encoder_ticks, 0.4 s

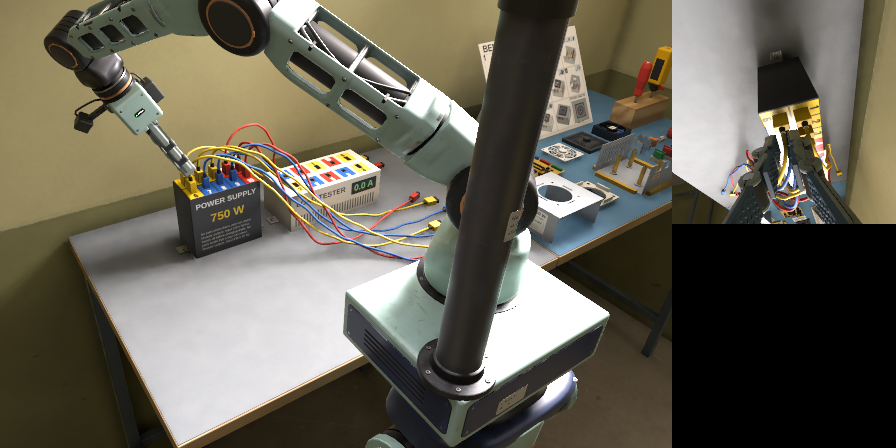R joints -44 54 -23 63 -8 81 119, 569 203 205, 0 -50 -87, 100 1 0, 13. Torso joints 439. Base. Camera -370 523 717, 67 -49 -55, -56 -82 4
1546,2658,1786,2759,1956,2965,3407,13,439,0,0,2048

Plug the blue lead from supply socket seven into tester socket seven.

1534,2670,1806,2710,1936,3053,3328,25,439,0,0,2048
